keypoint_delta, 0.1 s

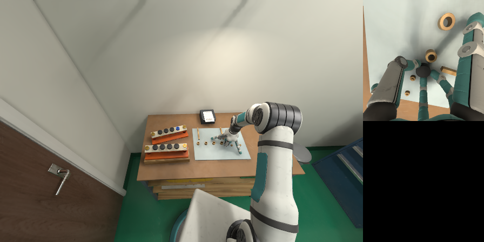R 349 863 517, 0 100 0, 55 0 84, 31, tips 0 -23 147, 110 -36 131, 14 19 147, -15 20 147, -110 -36 132. Base. Camera 1738, 0 76 65, 100 0 0

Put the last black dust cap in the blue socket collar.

R500499500508499514491500487t500514493i494502505m492489493r508489493l505502505
